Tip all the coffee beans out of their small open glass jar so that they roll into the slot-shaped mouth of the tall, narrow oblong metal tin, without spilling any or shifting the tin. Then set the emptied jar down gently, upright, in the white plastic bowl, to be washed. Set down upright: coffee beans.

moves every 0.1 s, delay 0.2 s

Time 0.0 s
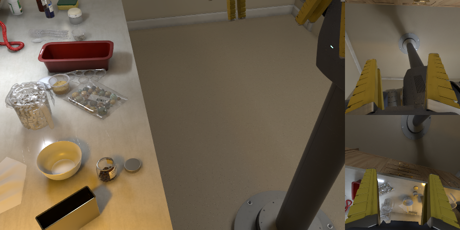C544 R540609478500600500534500406110e519578557 L581589404500600500466500594110e614548326

hold
R498505499499500499500
R495513496498501498500
R490521492492504495500
R486527486484507491500
R484528483477509488500
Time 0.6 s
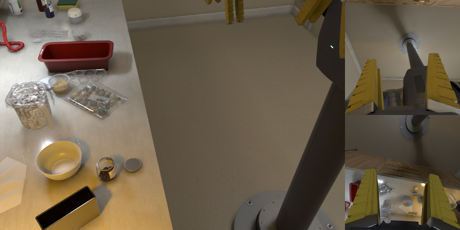C544 R539612477502600498533497405110e518580557 L581589404500600500466500594110e614548326

R483526481473510486500
R483523479471512484500
R482521478471513483500
R482520477473513480500
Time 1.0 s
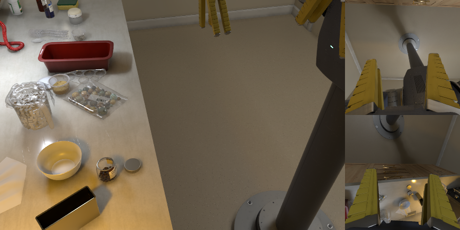C544 R532623469517592465517463409110e520601567 L581589404500600500466500594110e614548326

R481519475474514478500
R480519474477515474500
R479518474481515471500
R479518473483515468500
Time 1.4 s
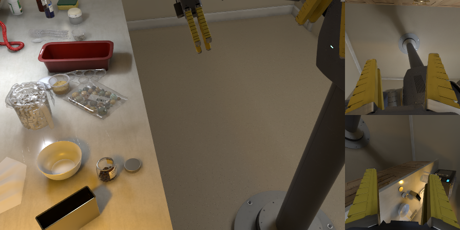C544 R526630461529570435490434425110e527622577 L581589404500600500466500594110e614548326

R479517472484515468500
R479517473483516469500
R479516473482517472500
R478516473481519474500
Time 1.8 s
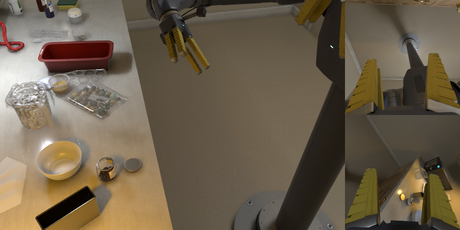C544 R516638449536532412441435452110e531640575 L581589404500600500466500594110e614548326

R478515474481521477495
R478515474481524479500
R479514475483526481489
R481513478488525483500
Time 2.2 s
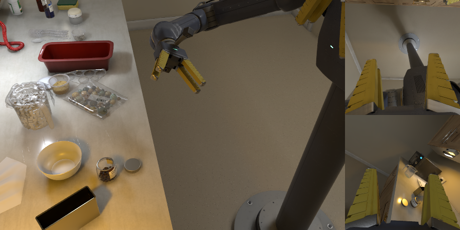C544 R508644439520502402415451482110e539662570 L581589404500600500466500594110e614548326

R483511481492522486500
R486508483495520488500
R488507484497519489493e473469501
R488507486500518490500e464457500
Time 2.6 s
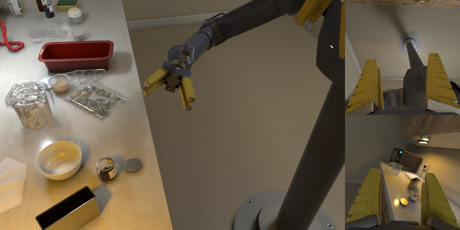C544 R500650430485483403406473519099e547676564 L581589404500600500466500594110e614548326

R487510488503517489500e465461492
R486510488504517489493e471472484
R485512486506519487500e472479473
R483514483509521485493
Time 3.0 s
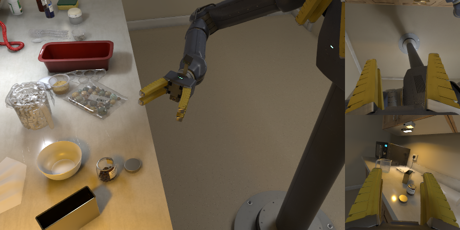C544 R494654424455488411412490546091e535663562 L581589404500600500466500594110e614548326

R480517481512523483500
R479519480514524481496
R479520480514525480500
R479521480514526480500
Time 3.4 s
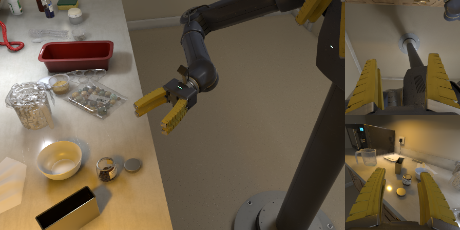C544 R486661417431510428428500569080e525658548 L581589404500600500466500594110e614548326

R478524480512523483500
R476527479509517487500
R478526483505511492500
R483521489502505496500
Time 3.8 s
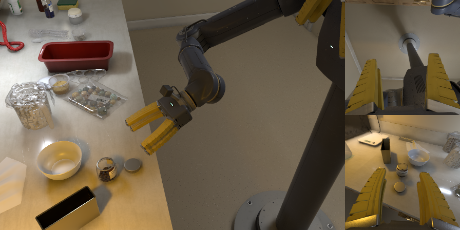C544 R478670409419540457454501589079e521662522 L581589404500600500466500594110e614548326

R490512494
R495505498
hold
hold
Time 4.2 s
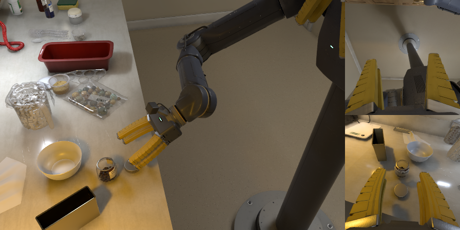C544 R472678405419546464460500591079e522663511 L581589404500600500466500594110e614548326

R499500500
R495503498
R490507495
R483512492
R478516490
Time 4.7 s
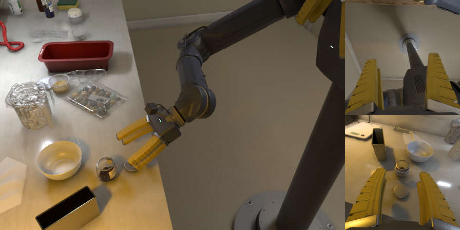C544 R471678404419546464460500591079e522663511 L581589404500600500466500594110e614548326

R474519489
R473519488
R477515490
R482510492
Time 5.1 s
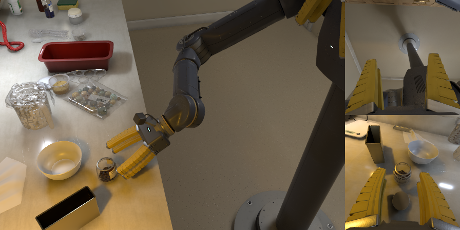C544 R462685400419546464460500592079e521662507 L581589404500600500466500594110e614548326

R488507495
R491506496
R495504498
hold
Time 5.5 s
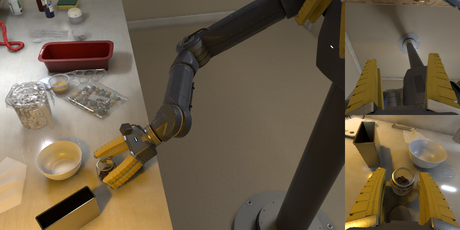C544 R454689397419545464460500592079e521661503 L581589404500600500466500594110e614548326

hold
R500499500500500500467
R500500500
hold
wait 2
